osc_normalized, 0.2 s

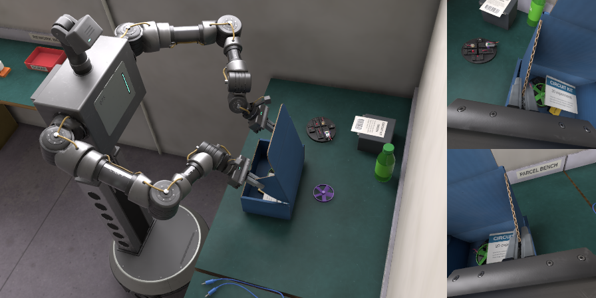R 644 -24 191, 81 2 -58, 2 -100 -1, 3. L 630 236 188, 68 7 -73, 11 -99 1, 3. Base. Camera 1026 -950 1664, -30 55 -78, 94 33 -13

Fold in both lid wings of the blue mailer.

[-0.060, -0.005, -0.078, 0.003, -0.178, 0.021, 0.99, -0.057, -0.005, -0.075, 0.012, -0.175, -0.016, 1.00, 0.000, 0.000, 0.000]
